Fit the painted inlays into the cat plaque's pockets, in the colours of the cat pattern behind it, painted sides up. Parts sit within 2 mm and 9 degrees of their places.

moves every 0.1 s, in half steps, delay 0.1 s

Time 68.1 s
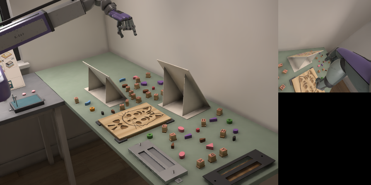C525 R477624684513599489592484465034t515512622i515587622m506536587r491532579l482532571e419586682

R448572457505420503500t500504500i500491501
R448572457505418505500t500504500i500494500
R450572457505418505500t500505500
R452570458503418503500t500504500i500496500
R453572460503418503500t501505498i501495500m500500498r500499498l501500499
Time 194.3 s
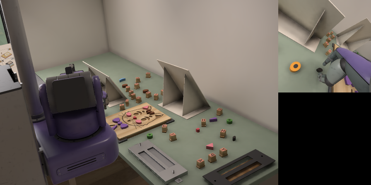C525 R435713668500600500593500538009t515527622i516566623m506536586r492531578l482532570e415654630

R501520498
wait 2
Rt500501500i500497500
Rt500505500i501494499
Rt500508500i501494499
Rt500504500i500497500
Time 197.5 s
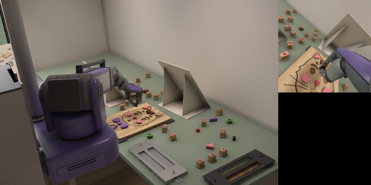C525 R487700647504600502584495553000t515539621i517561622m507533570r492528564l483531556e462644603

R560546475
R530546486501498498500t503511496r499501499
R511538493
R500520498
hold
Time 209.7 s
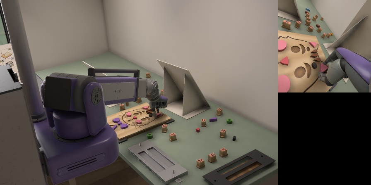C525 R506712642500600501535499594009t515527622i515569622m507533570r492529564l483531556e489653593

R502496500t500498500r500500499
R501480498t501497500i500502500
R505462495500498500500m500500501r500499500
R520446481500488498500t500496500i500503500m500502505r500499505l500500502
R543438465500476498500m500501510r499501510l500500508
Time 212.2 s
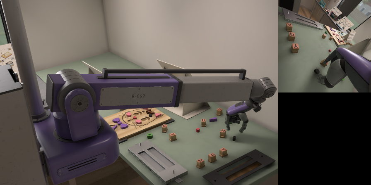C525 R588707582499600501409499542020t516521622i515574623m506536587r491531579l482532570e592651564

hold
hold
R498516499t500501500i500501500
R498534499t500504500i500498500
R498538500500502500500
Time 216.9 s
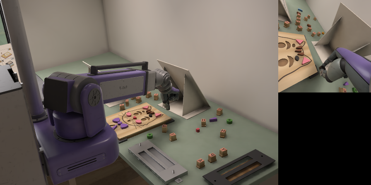C525 R515698637500600501548499588000t515538621i516560622m507532570r492528565l483531557e493641589

R403500574501562498500
R405506573502562500500
R412514570502560500500
R433532554500548500500
R455548534500532500500
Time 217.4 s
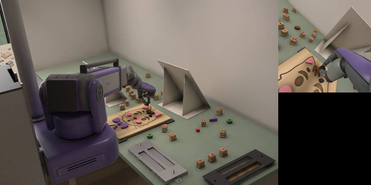C525 R492702655502600501585498553000t515538621i516560622m507532570r492528565l483531557e465645613

R477548516500516500500t503511496m500501499r500501498l501500500
R493538504
R500520498
hold
hold
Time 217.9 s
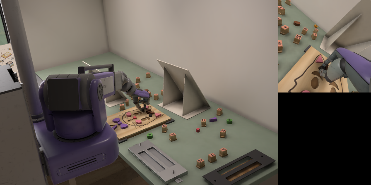C525 R489710657502600501588498547000t516538622i516560622m507533570r492529564l483531556e461652617

R501500498500500498500
R501504498499498496500
R500506500
R500506500
hold
R501500498
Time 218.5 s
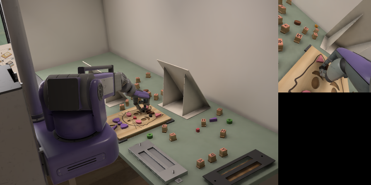C525 R489712657504600500588496547000t516538622i516560622m507533570r492529564l483531556e461654617

hold
hold
R500498498502500500500t501508497i501491498
Rt500503499i500497499r500500499
Rt500499500i500501500r500500501
Rr499500500
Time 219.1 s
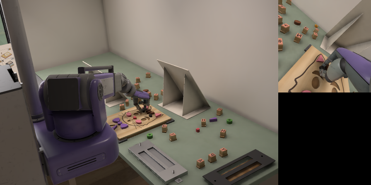C525 R489712657504600501588496547000t515537622i516561622m507533570r492529564l483531556e461654617

Rt500499500i500501500r500500499
R501494498r500500499
R501478498t500497500i499503501
R507460494500498500500t500492500i499506501m500500504r500500503l500500503
R525444477500486500500t500492500m500501505r499501507l499500508
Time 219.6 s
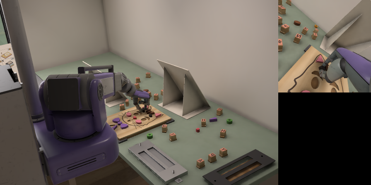C525 R489709657504600501588496547000t515535622i516564622m507533570r492529565l483531557e461651616

R547438459499470502500m500502511r499501505l499500506
R571454439499456502500m500501506r499500503l499501509
R587476429500446502500m500501504r500501503l500501506
R595490420500442502500t500499500m500501503r500501503l500501506
R600494421502444501500r500501503
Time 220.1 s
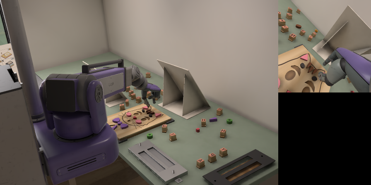C525 R505699644502600501566498575009t515528622i515568623m507534579r492530574l482531567e483642595

R602496423502448500500m500501503r500501503
R608496428504452499500m499502505r500501503l501501502
R616496444504452499500
R621496463502452500500
R625498481500452500500
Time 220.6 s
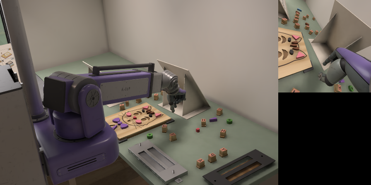C525 R534698627500600504527496596010t515527622i515568623m506536586r492532578l482532570e518642579

R626500493498452499500
R624504500496452499500
R618510501496454499500
R599522502496462499500
R575532502497472497500
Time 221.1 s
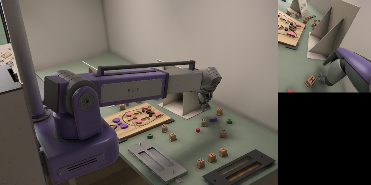C525 R566700626499600501484498599010t515527622i515568623m506537586r492532578l482532570e557645584

R541534500498484499500
R514530499
R501518498500498498500
hold
hold
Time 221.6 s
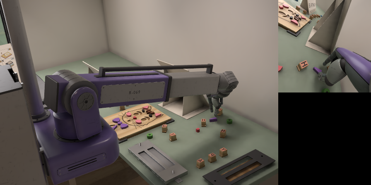C525 R573708626500600500474500596010t515527622i515568623m506537586r492532578l482532570e565651586

hold
hold
R498514499
R498532499
R498538499
R500532498
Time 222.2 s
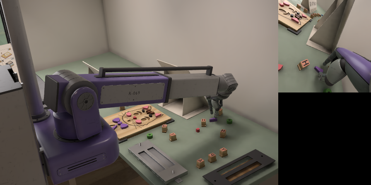C525 R573712626500600500474500597010t515527622i515568623m506537586r492532578l482532570e564655586

R500518498
hold
hold
hold
Rt500503500i501495499
Rt500507500i501494499
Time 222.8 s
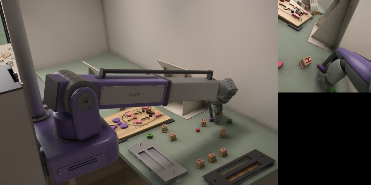C525 R573716626500600500474500597009t515528622i515567623m506537586r492532578l482532570e564658586

Rt500510500
Rt500504500i500495499
Rt500504500
hold
Rt500499500i500504501
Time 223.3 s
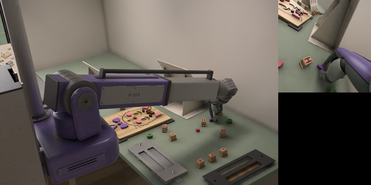C525 R573716626500600500474500597000t515535622i516560622m506537586r492532578l482532570e564658586

Rt501504498m500499499r500499498l500500499
Rt501507498i500499500m501498496r500499496l501499497
Rt500507498i500496499m501498496r500499496l501499496
Rt500506498i500495499m501498496r500499496l502499496
Ri501495499m500498496r500499496l502500496
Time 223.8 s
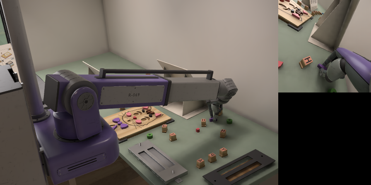C525 R573716626500600500474500597000t516539621i516563622m507535583r492530574l483531566e564658586

Ri501495499m500498496r500499496l501500496
Rt500505498i501494499m500499496r500499496l501499496
Rt500506498m500499496r500499496l501499496
Rm500499496r500499496
Rt501508498i501492498m500499496r500499496l500500498
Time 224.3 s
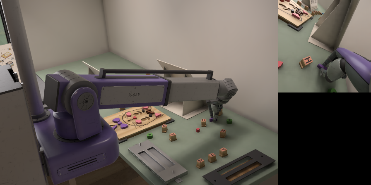C525 R573716626500600500474500597000t515540621i516563622m507533577r492529569l484530560e564658586

R500488498i501491498m500499496r500499496
R500470498t501509497m500499496r500500496l500501499
R492448494500508500500m500500496l500501499
R484426487500522502500
R470426479502542501500t501509497i501491498m500500497r499500497
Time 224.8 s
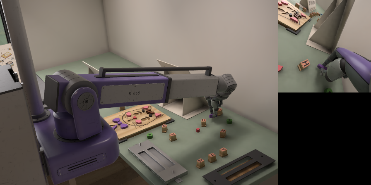C525 R572706625500600500481500598000t515540621i516563622m507532571r492528565l483531557e561649584

R457444470502564500500t501510496i501489497l501500500
R449472463502578500500m500500499
R447488462502582500500t501510496
R445496462502584500500
R445498462501582498500
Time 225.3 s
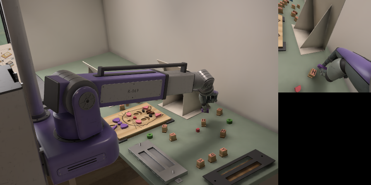C525 R559699617500600501546499589000t515540621i516562622m507532570r492528564l483531556e532642574

R446498464501582498500
R446498464500582498500
R450498467500576498500
R457498470499568496500
R467500475499556496500
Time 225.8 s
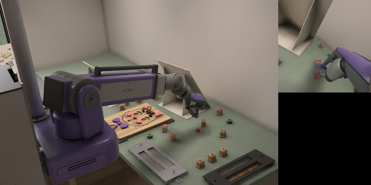C525 R546698608502600502592497539000t515540621i516562622m507532570r492528564l483531556e506641575

R475500482498542499500
R484500487498526500500
R494500493498512500500
R499500496
hold
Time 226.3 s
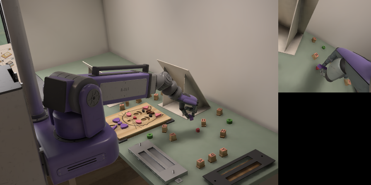C525 R543698606503600501598497518000t515540621i516562622m507532570r492528564l483531556e500641577

hold
B499502500
B496507500
B492516500
B487524500
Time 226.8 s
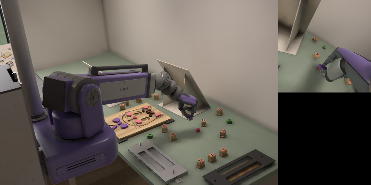C525 R540698608503600501598497518000t515540621i516562622m507532570r492528564l483531556e497641579

R498498500500500498500 B483532499
R498498499 B480538499
B477544500
B475548500
Rt502511496 B473551499
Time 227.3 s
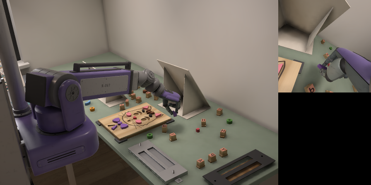C525 R520698622504600501598496518000t515540621i516562622m507532570r492528564l483531556e478641593

B472552499
B472553500
B473551500
B474548499
B476544499
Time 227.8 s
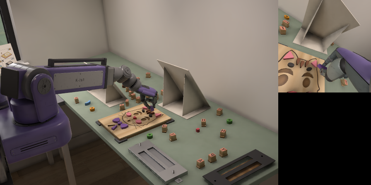C525 R495698639504600500598496518000t516541621i516563622m507532570r492528564l483531556e452641611

B480538500
B483533500
B487525500
B491517500
B496508500
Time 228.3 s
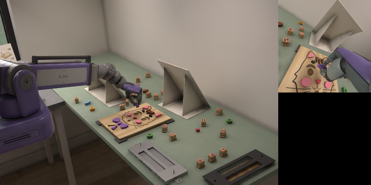C525 R480698650504600500598496518000t516541621i516563622m507532570r492528564l483531556e438641621

hold
hold
hold
hold
hold
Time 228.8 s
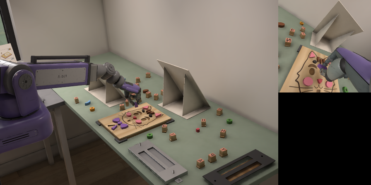C525 R480698650504600500598496518000t516541621i516563622m507532570r492528564l483531556e437641622

hold
R492498494500512500500
R483498488500526500500
R470498479500546500500
R460500471500562498500
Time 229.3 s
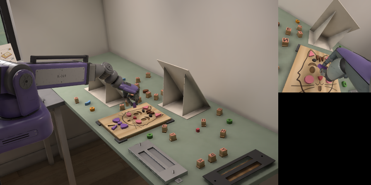C525 R477698648504600500600496500000t516541621i516563622m507532570r492528564l483531556e434641624

R452500467500574498500
R448498466500580498500
R448498464498584500500
R448498464496584501500
R448500464496584501500
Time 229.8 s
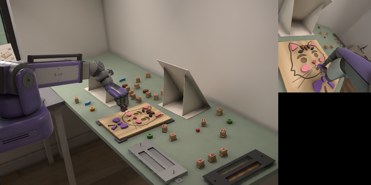C525 R463698639505600497575495434000t516541621i516563622m507532570r492528564l483531556e427642634

R448502464498584500500
R448508466499582502500
R453518469497574503500
R465536476497558503500
R477550483499538502500
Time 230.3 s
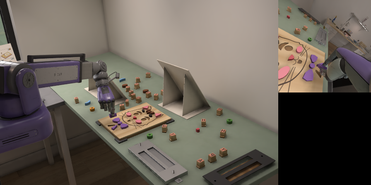C525 R451703631502600494518493402000t516541621i516563622m507532570r492528564l483531556e430646639

R489546490499520502500
R497532495
R500516498
Rt501512495i502490498
hold
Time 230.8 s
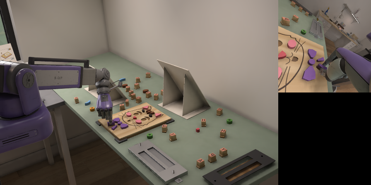C525 R449710630501600493510493401000t516541621i516563622m507532570r492528564l483531556e431653640

hold
R501502498504498501500
R502504500508498500500
R500506498506498500500
R500506498
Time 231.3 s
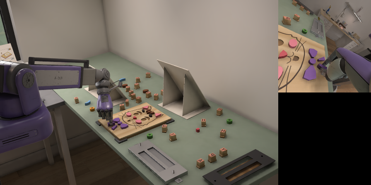C525 R449711630500600496511496401000t515542621i516564623m507532570r492528564l483531556e431653638

R500504498
hold
hold
Rt501508497i500491498
Rt500503499i500497499r500500499l500500501
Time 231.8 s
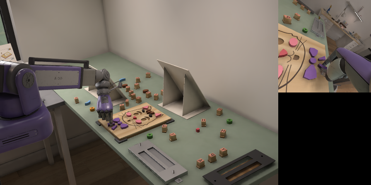C525 R449712630500600497511497401000t515542621i516564622m507532570r492528564l483531556e431653638

Rt500499500i501500500r500500501l500500501
Ri501501500r499500500l501500500
Rr500500499l501500500
R500496498t500499499i500501500r500500499
R500480500t500497500i499503501
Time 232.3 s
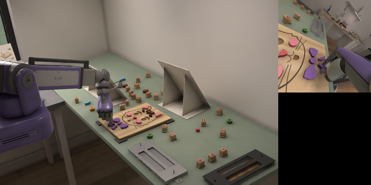C525 R449712630500600497511497401000t515540621i517565623m507532570r492528564l483531556e431653638

R497462505t500490500i499506500m500500504r500500503l500500503
R485446524500494500500t500488501m500501507l500500508
R469440549502486500500m500502512r499502508l500500506
R454452578502478500500i499500500r499501506l500501509
R442472597502474500500i500498500m500502506
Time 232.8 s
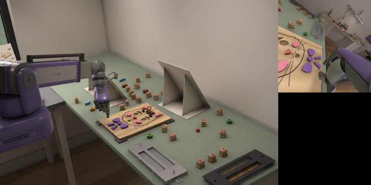C525 R443700640501600497520497402010t515528622i515571623m507534581r491529572l482530564e424643646

R438488606502472501500t500499500i500498500m500501503r500501503l500501505
R434496607502470501500t500499500m499502504r500501503l500502504
R436500607505468503500l500501502
R437500609508468506500r500501502l500501502
R439500610505472505500m500500501
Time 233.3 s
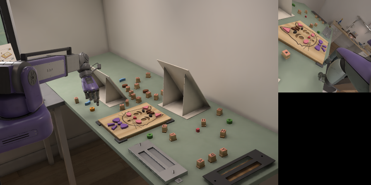C525 R427698668500600500546500411011t515526622i515569623m506536586r491531577l482532569e406642667

R440502612502476501500l501501502
R441504610502478500500
R444510605502480500500
R454522588502484500500
R465532567502488500500
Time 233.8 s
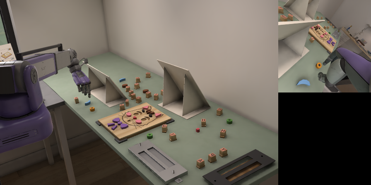C525 R412701695500600500561500421011t515526622i515569623m506536586r491531578l482533570e391645690

R482534535
R491530515
R498518500
hold
hold
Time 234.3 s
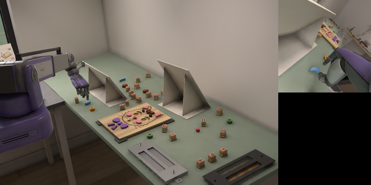C525 R410707700500600500563500423011t515526622i515569623m506536586r491531578l482533570e388650695

R502498500
hold
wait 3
R502498500
hold
hold
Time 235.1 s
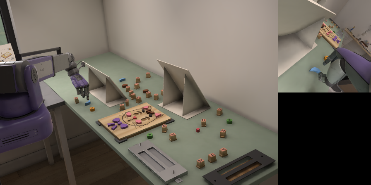C525 R410707700500600501563500422011t515526622i515569623m506536586r491531578l482533570e388650695

R500498498
R500508498t500501500i500499500
R497524497500498500500
R497536497
R500538498
R501528498
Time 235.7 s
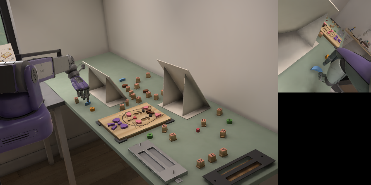C525 R410713700500600500564500423010t515527622i515568623m506536586r491531578l482533570e388656695

hold
R500500498
hold
hold
Rt500502500i500495499
Rt500504500i500494499
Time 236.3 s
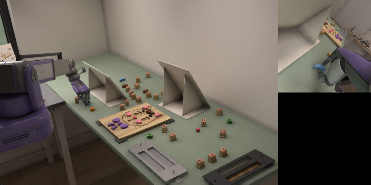C525 R410716700500600500564500423009t515528622i515567623m506536586r491531578l482533570e388658695

hold
Rt500504500i500501500
Rt500503500i500501500
Rt500503500
Rt500504500i500506501
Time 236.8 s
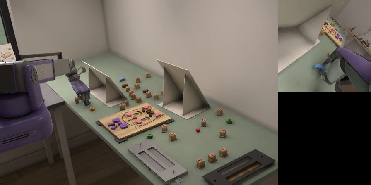C525 R410716700500600500564500423002t515533622i516564622m506536586r491531578l482533570e388658695

Rt500504500
Rt500504500
Rt500501500i500497500
Rt500505498i500490499m500499498r500499497l500499499
Rt500501500i500495499m500500501r500500499l500500501
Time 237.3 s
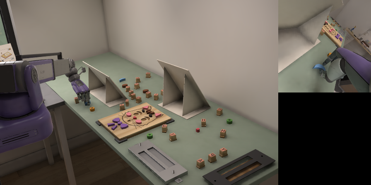C525 R410716700500600500564500423000t516538621i516565623m506536586r491531578l482532570e388658695

Ri500496500m500501501l500500501
Rt499497501
Rt500503499i501493499m500500499r500500499l501500499
Rt501509496i502489497m500498496r500499496l502499496
Rt501511496i502488497
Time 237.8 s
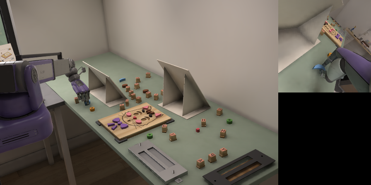C525 R410716700500600500564500423000t515538621i516559622m506536585r492531577l482532569e388658695

Rt501511496m500498496r500499496l502499496
Rm501498496r500499496l502499496
Rt501512496m501498496r500499496l501499496
Rm500499496r500499496l501499496
Rm500499496r500499496l501500497
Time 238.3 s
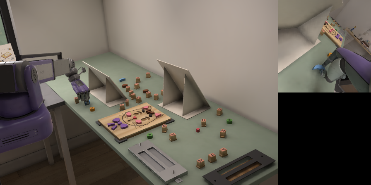C525 R410716700500600500564500423000t515538622i517558622m507533580r492530571l484530562e388658695

Rm500499496r500499496l501500497
R501488498m500499496r500499496
R501468498m500499496r500499496l500501498
R512446491500496500500t502512495m500499496r500500496
R531426478500488500500m500499496l500501499
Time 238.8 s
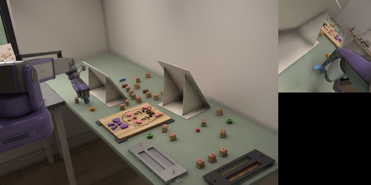C525 R411710700500600500565500424000t515538622i517558622m507532574r492528566l483530558e388652694

R558428459500478500500
R582450440500468500500m500500497r500500497
R599474428500460500500
R604488422500458498500
R604496420500458498500
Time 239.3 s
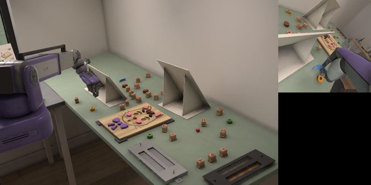C525 R432698685499600500584501446000t515538622i517558622m507532570r492528564l483531557e403642672

R603498418501458498500
R602498414502460500500
R602498413502464500500
R602498414501468498500
R603500418500468498500
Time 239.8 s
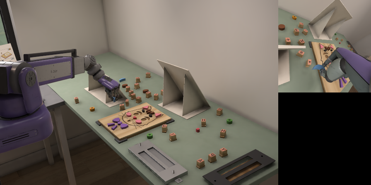C525 R458698663498600501597502477000t515538622i517558622m507532570r492528564l483531557e422641643

R608500419500470498500
R609502423500472498500
R609506423501472498500
R607512426501472498500
R592526438500476498500
